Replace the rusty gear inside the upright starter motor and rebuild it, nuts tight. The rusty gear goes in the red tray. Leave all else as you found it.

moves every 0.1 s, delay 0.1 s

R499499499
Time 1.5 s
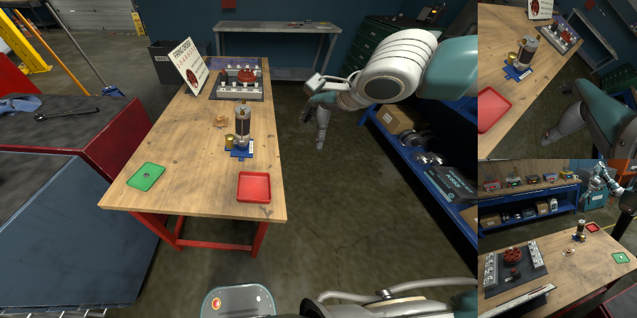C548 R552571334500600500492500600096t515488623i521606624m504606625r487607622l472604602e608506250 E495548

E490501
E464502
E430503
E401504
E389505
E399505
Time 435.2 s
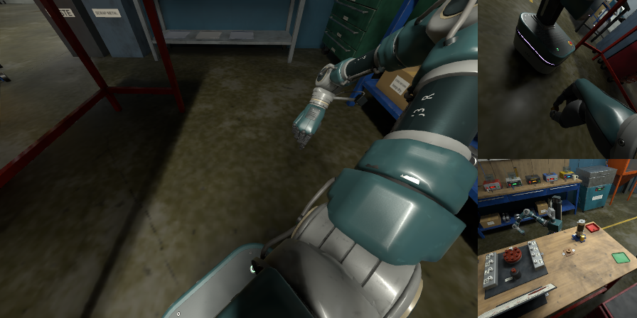C550 R561607350500600500439500421001t515537624i516559626m507545563r490543556l478542551e579510308 E462550

R500471500e500476499
R500473500e500477500
R500476499e500478500
R500478499e501480501
R500477499e501480501
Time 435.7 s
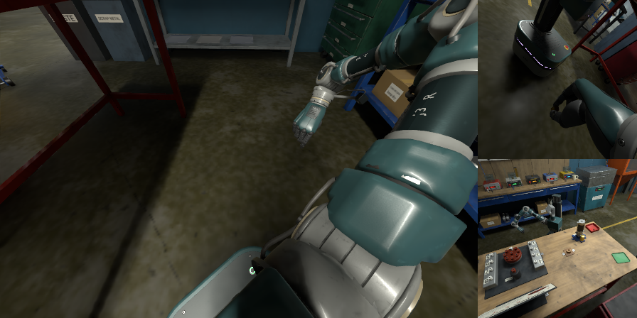C550 R561605350500600500439500421001t515537624i516559626m507545563r490543556l478542551e578509308 E462550

R500477499e501480501
R500477499e501479501
R500476499e501478501
R500475499e501478501
R500477499e501479501
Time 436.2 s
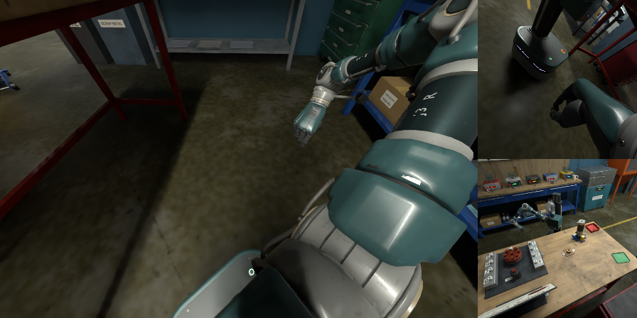C550 R561605350500600500439500421001t515537624i516559626m507545563r490543556l478542551e579509308 E462550

R500476499e500479501
R499477499e500480501
R499477499e500480501
R500478500e501481501
R500478500e501480501
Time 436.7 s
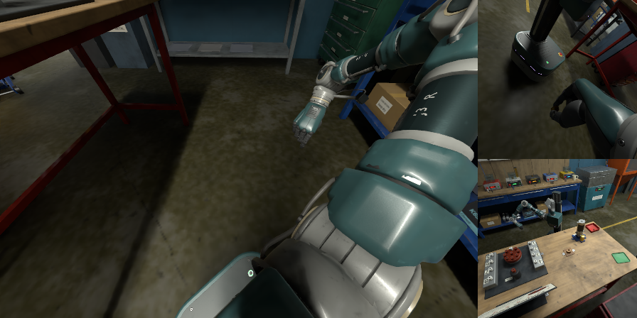C550 R561605350500600500439500421001t515537624i516559626m507545563r490543556l478542551e578509308 E462550

R500478499e501480501
R500478499e501480501
R500478499e501480501
R500476499e501479501
R500476499e501479501
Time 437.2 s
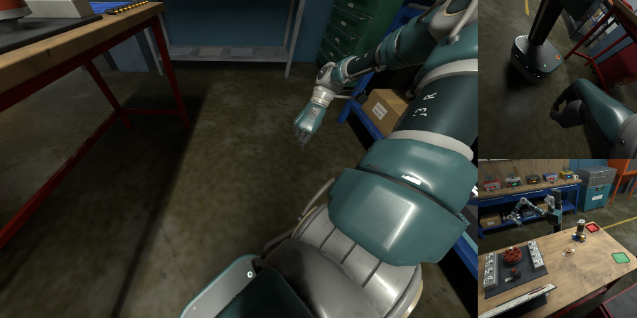C550 R561605350500600500439500421001t515537624i516559626m507545563r490543556l478542551e578509308 E462550

R500475499e500478501
R500477499e500479501
R500476499e500479501
R500478499e501480501
R500477499e501480501
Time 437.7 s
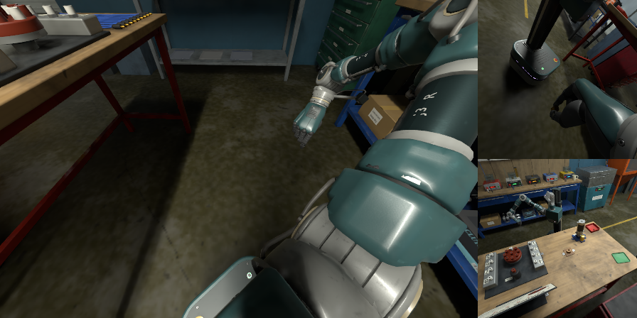C550 R561605350500600500439500421001t515537624i516559626m507545563r490543556l478542551e578509308 E462550

R499478499e501481501
R499478499e501481501
R500478499e501480501
R500476499e501479501
R500477499e501479501
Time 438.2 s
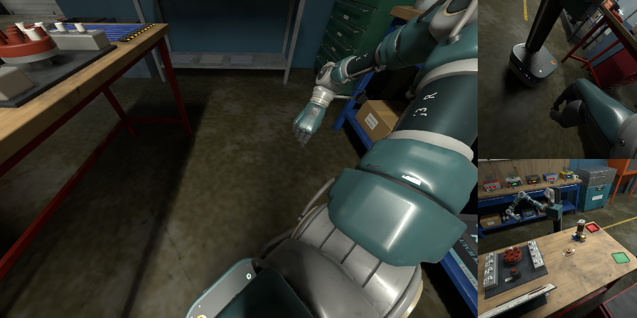C550 R561605350500600500439500421001t515537624i516559626m507545563r490543556l478542551e578509308 E462550

R500476499e501479501
R500477499e501479501
R500475499e500478501
R500476499e500479501
R500477499e501480501
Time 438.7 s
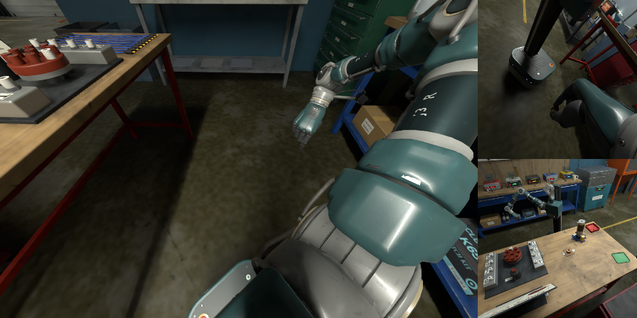C550 R561605350500600500439500421001t515537624i516559626m507545563r490543556l478542551e578509308 E462550

R500479499e501481502
R499481499e501482503
R499484499e501484503
R500488499e501489502
R500492499e501494501
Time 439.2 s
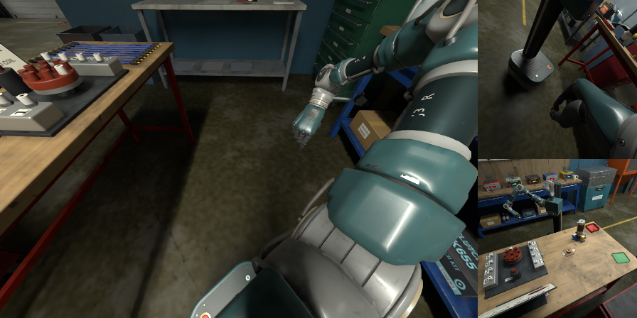C550 R561607350500600500439500421001t515537624i516559626m507545563r490543556l478542551e578510308 E462550

R500495498e501498501
Re501500500
R500498499
hold
hold
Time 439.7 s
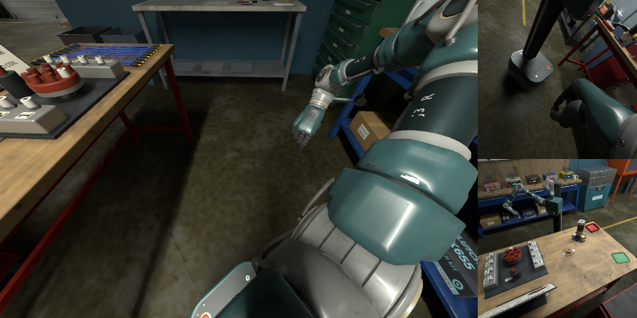C550 R561607350500600500439500421001t515537624i516559626m507545563r490543556l478542551e578509308 E462550

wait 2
R500497498
R500494499e501496501
R500490499e501492501
R499487499e501489502
R499484498e501487501
R500480499e501483501
